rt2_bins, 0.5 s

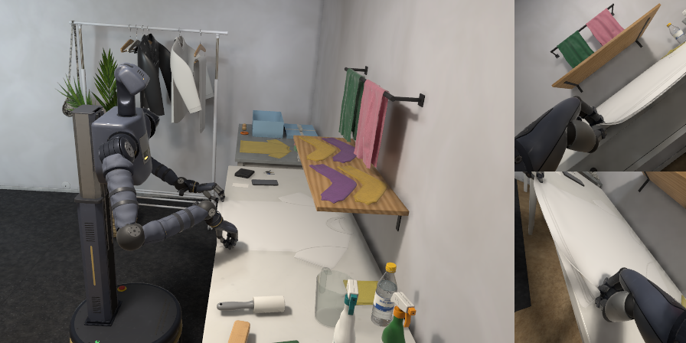R 478 -195 120, 1 0 -100, 76 64 1, 0, tips 16 51 120, 21 59 125, 4 48 121, -12 51 122, -28 53 109. L 425 260 111, 71 -11 -70, -69 10 -71, 0, tips 16 -46 121, 20 -59 126, 4 -56 124, -13 -51 122, -28 -53 109. Base. Camera 554 -1776 1042, 2 94 -35, 100 0 6

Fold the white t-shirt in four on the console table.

0 112 128 153 128 117 124 255 128 128 128 128 128 128 128 128 128 128 128 128 128 128 128 124 127 157 128 134 123 255 128 127 128 128 129 128 128 128 128 128 129 128 128 129 128 128 128 128
